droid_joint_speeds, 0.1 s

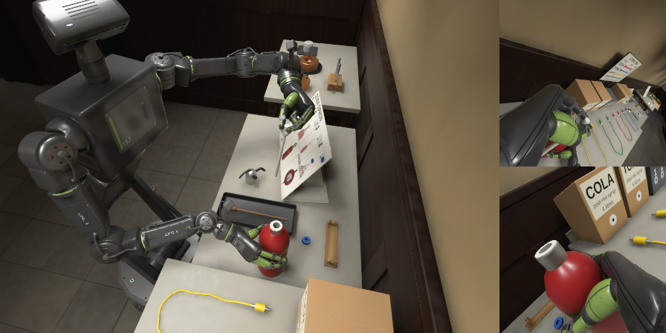R joints 16 10 -38 93 -30 -44 126, 582 -29 142, 65 64 -41, 71 -71 1, 96, tips 15 -17 120, 21 108 123, 4 107 125, -12 106 121, -27 99 105. L joints 76 52 -55 99 105 -46 67, 537 99 495, -12 -95 -29, -99 8 15, 1, tips 16 -35 124, 16 -56 126, 7 -45 62, -11 -43 56, -22 -41 51. Torso joints 455. Base. Camera 698 -475 966, -29 63 -72, 90 43 1

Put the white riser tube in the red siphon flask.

[0.01, 0.01, 0.00, 0.03, 0.02, -0.03, -0.02, 0.00, -0.001, 0.012, -0.003, 0.000, 0.000, 0.000, 0.000, -0.016, -0.003, 0.009, -0.032, -0.001, 0.000, 0.000, 0.000, 0.17, -0.55, -0.36, -0.31, -0.08, 0.46, -0.12, 1.00, 0.000, 0.000, 0.000, 0.000, 0.000, 0.000, 0.000, 0.000, 0.000, 0.000, 0.000, 0.000, 0.000, 0.000, 0.000, -0.010, 0.000, 0.000, 0.00]
